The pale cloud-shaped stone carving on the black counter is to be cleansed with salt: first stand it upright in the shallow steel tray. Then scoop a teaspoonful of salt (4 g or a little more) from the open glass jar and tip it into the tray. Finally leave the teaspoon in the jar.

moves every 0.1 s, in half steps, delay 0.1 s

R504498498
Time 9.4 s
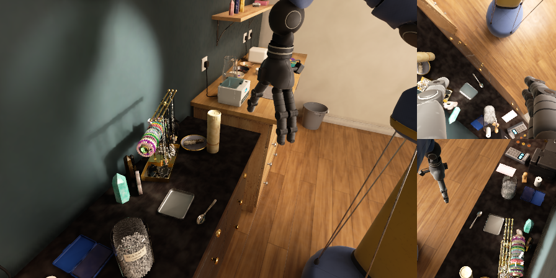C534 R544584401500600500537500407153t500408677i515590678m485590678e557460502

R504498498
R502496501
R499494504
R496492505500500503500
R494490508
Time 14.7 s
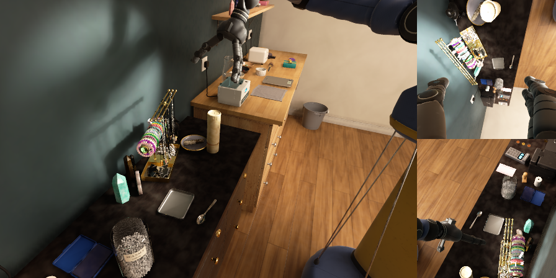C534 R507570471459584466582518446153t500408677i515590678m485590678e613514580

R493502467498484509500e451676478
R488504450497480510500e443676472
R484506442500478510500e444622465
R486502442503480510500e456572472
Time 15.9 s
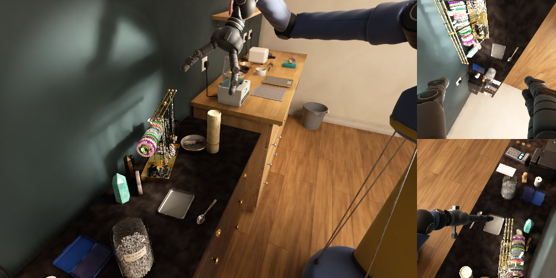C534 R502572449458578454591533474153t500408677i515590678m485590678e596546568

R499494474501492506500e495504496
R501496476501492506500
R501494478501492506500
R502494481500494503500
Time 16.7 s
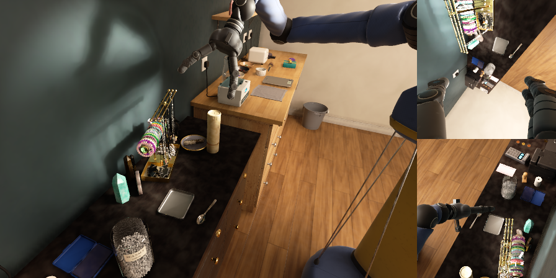C534 R501571440459576450591539484153t500408677i515590678m485590678e590550563

hold
hold
hold
R502496497
R501498496t500504500i500496500m500496500e505494504
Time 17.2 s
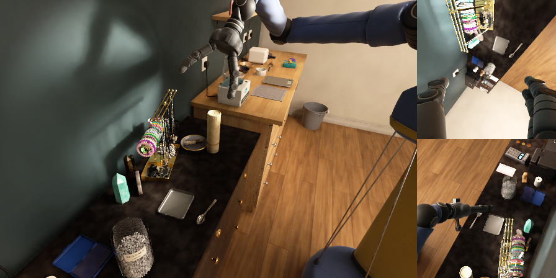C534 R501571440458576450591539484153t500408677i515590678m485590678e590551563

R499502492503498500500t500512500i500488500m500488500e495494496
R495506484505498496500e481502485
R488512473508496493500t500510499i500490499m500490499e461512468
R479516464510496493500t500508499i500490499m500490499e450512457
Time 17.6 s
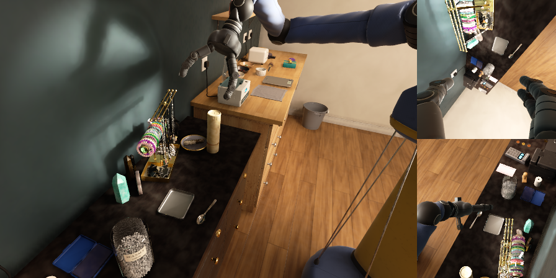C534 R500572437461578451592538487137t500419677i515579679m485579679e587551561

R478520463512496494500t500507500i500489500m500489500e448502453
R480518467512496494500t500506500i500488500m500488500e457480464
R480518470512496494500t500506500i500487500m500487500e464464475
R479516471510496493500t500507500i500488500m500488500e465460476
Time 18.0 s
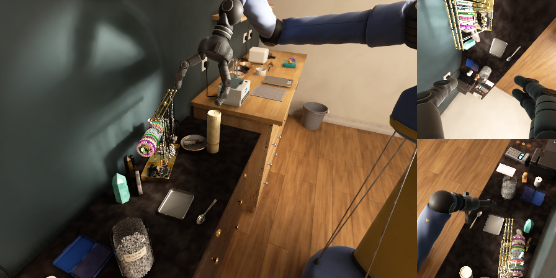C534 R495577431466583456594535492118t500427677i515568678m485568678e575550551

R477518470510494493500t500508500i500488500m500488500e461460468
R473522469512494494500t500508500i500488500m500488500e459464461
R470524467514494495500t500509500i500488500m500488500e457458457
R465528466515494494500t500509500i500488500m500488500e453456449
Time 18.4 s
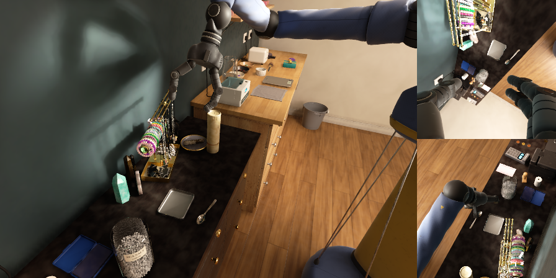C534 R488583424473589463596529500092t500437677i515551678m485551678e566541543

R461530468518494493500t500510500i500488500m500488500e451452442
R458534466519494492500t500510500i500488500m500488500e450452434
R451540465522492491500t500510500i500488500m500488500e445448420
R444544468523490493500t500512500i500488500m500488500e444444409
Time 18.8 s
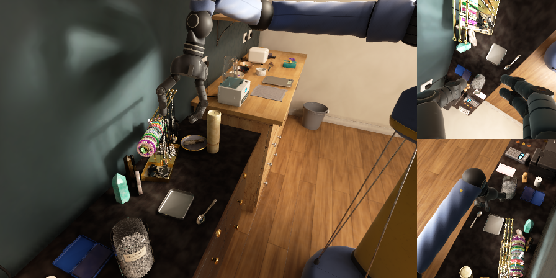C534 R479591417481594473597522509066t500449677i515537678m485537678e555531530

R442546474525490494500t500512500i500494500m500494500
R443546476525492494500t500512500i500495500m500495500e450456397
R445556480525492494500t500512500i500496500m500496500e454460389
R444548485525490497500t500512500e459460386
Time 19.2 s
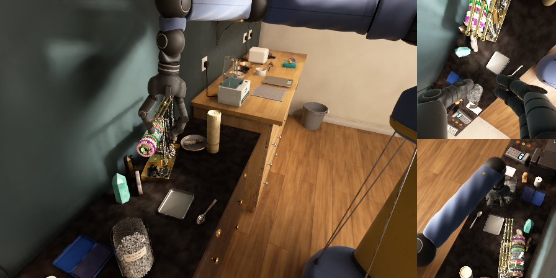C534 R465603412488599490597513519044t500463677i515528678m485528678e544520508

R449552491525490497500t500506499i500494499m500494499e465470385
R449554494525490497500t500503500i500499500m500499500e469472379
R453554499524492498500t500506498i500496499m500496499e473476374
R458550503521492499500t500512497i500492498m500492498e481482383
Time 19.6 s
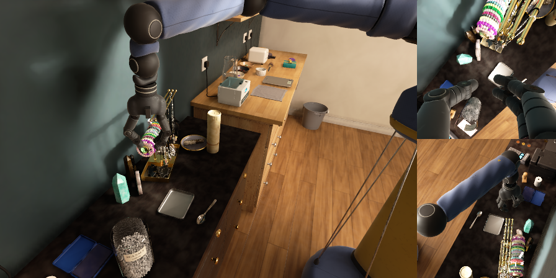C534 R453615411493599507596505529031t500471676i515524678m485524678e536511484

R462546507517492501500t500501500i500502500m500502500e487500402
R467544510512494501500i500504501m500504501e487524417
R473546512507498500500
R476544515504498501500
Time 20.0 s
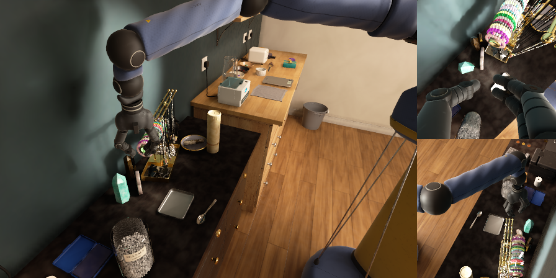C534 R444626414494598518594500533027t500474676i515524678m485524678e533509464

R481540515
R483536515
R486530515
R489530514
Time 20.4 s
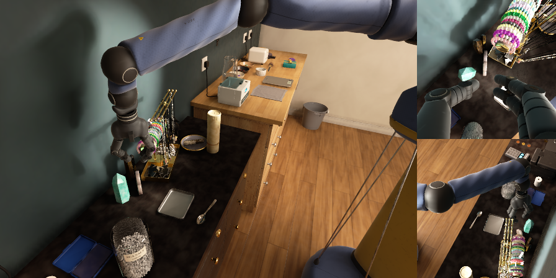C534 R439633417494598519594499534030t500473676i515525678m485525678e532516458

R491526516
R492524514
R493524515
R495524516
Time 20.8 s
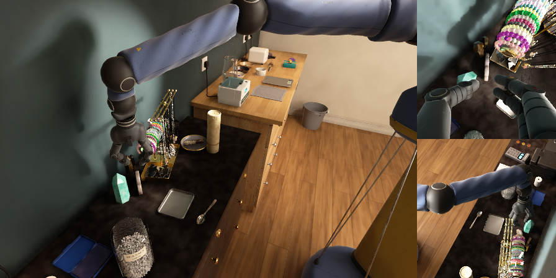C534 R435641421494598519594499534030t500473676i515525678m485525678e532521456

R495522519
R497520518
R498520516
R498518516
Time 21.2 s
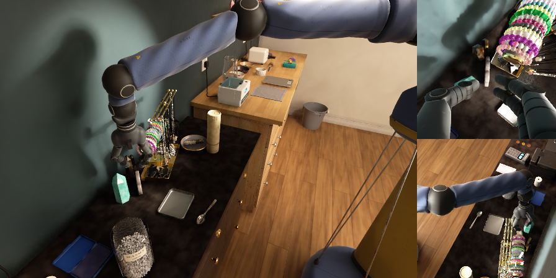C534 R433646424494598519594499534030t500473676i515525678m485525678e532525455

R499520517
R501520516
R502520511
R501518508
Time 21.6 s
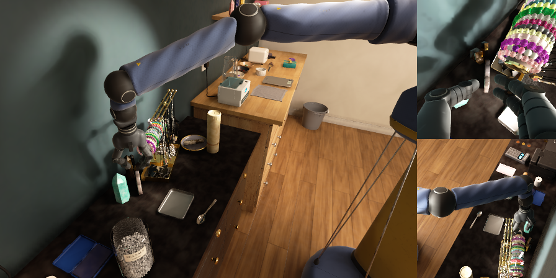C534 R432652428494598519594500534030t500473676i515525678m485525678e532529455

R502516507
R504514505
R505510504
R504504501
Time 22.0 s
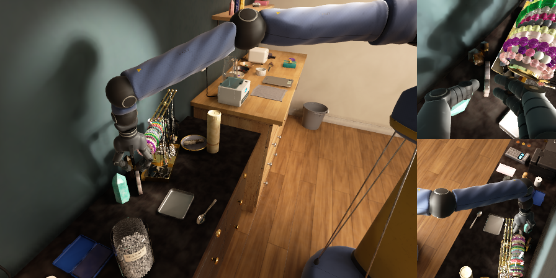C534 R432656430493598519594500534030t500473676i515525678m485525678e532532455

hold
hold
R506498499
R506504499
R504512501502500501500
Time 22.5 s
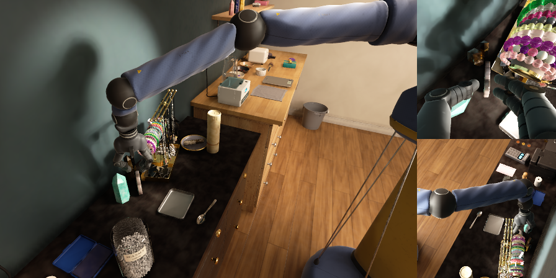C534 R432657430493598519594500534030t500473676i515525678m485525678e532533455

R505522504502498501500
R505532504
R504536505
R504532505
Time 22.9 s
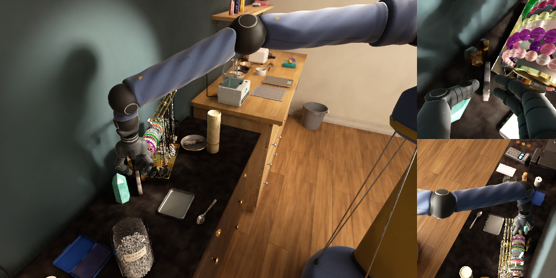C534 R432662430493598520594500535030t500473676i515525678m485525678e533537453

R502522504
R505514504
R506504502
R504498501
